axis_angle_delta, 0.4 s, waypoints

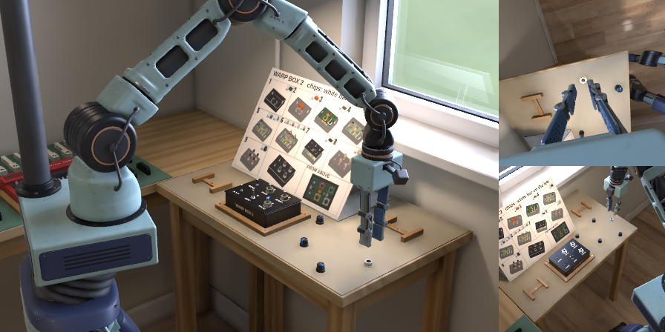R 575 -62 881, 1 0 -100, -94 -34 -1, 28. Base. Camera -163 -1256 1650, 33 85 -41, 93 -36 0

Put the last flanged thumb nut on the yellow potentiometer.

position: -0.3 0.1 -5.4; rotation: -0.17 -0.65 -0.74 0.2
base: 0.0 0.0 0.0
